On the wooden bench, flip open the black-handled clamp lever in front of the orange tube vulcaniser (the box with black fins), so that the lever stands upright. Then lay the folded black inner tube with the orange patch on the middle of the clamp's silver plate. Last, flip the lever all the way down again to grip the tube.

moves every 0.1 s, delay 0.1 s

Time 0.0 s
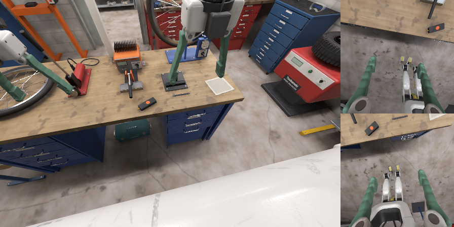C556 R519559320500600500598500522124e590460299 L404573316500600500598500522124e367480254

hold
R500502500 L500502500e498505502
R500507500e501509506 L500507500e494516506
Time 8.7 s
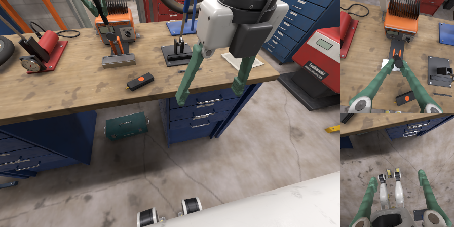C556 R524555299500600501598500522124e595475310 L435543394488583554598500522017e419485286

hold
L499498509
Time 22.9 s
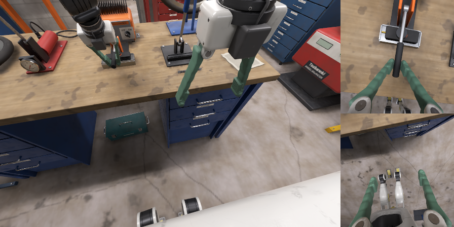C556 R524555299500600500598500522124e595475309 L440581370492593535598500522019e402499288

L500488500500500500540
L500478498499501500528e505482494
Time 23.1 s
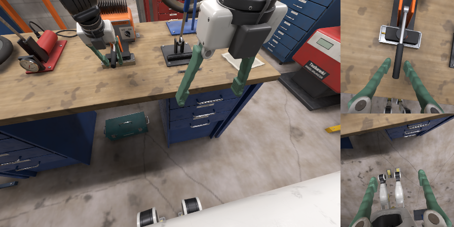C556 R524555299500600500598500522124e596475309 L440580370492594534598500522047e403499287

L498465496495504499500e512471491
L494455493491508499500e520465489
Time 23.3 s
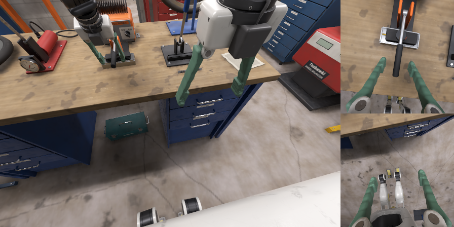C556 R524555299500600500598500522124e596475309 L440576370492594534598500521075e403496286

L490452490489510499500e526462487
L487455488489510499500e529468489
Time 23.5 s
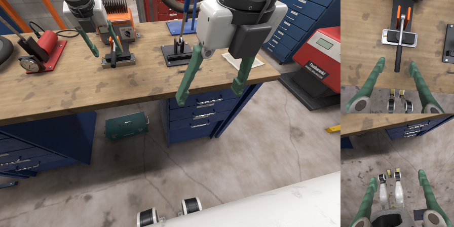C556 R524555299500600500598500522124e596475309 L439569369494595530598500518075e407488284

L488465490492507499500e524479493
L492479493495503499500e515488495
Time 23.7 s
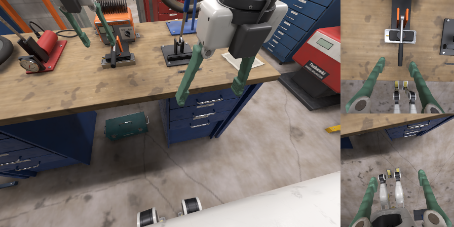C556 R524555299500600500598500522124e595474309 L436559367497597523600501510075e413481281

L496491497e508494497
hold
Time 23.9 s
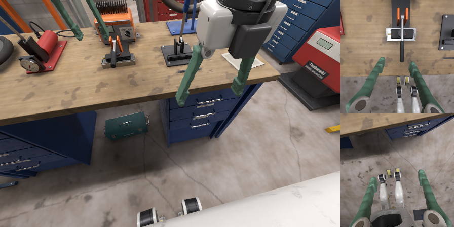C556 R524555299500600500598500522124e595475309 L434552365499598518600500505075e416478280

hold
hold
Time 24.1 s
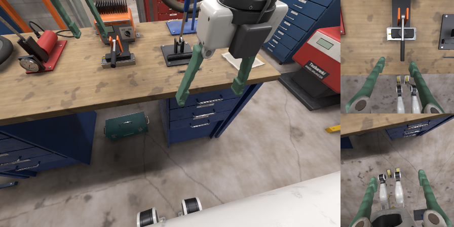C556 R524555299500600500598500522124e596474309 L433550364499599517600500505075e417477280

hold
hold
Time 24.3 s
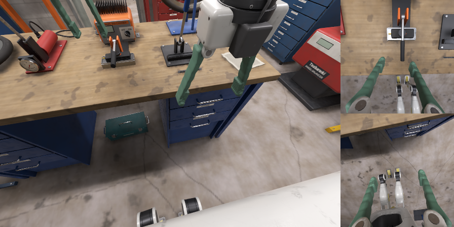C556 R524555299500600500598500522124e596474309 L433550364499599517600500505075e417477280

hold
hold
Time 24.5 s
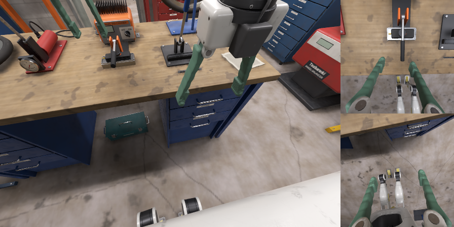C556 R524555299500600500598500522124e596474309 L433550364499599517600500505075e417477280

hold
hold
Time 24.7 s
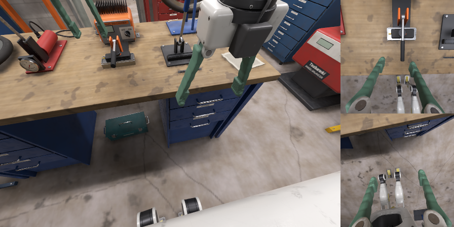C556 R524555299500600500598500522124e596474309 L433550364499599517600500505075e417477280

hold
hold
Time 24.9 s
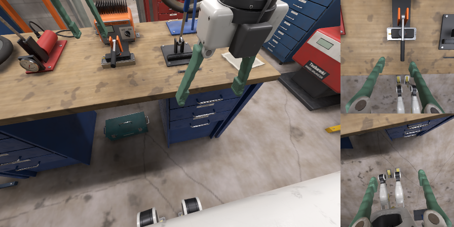C556 R524555299500600500598500522124e596474309 L433550364499599517600500505075e417477280

done
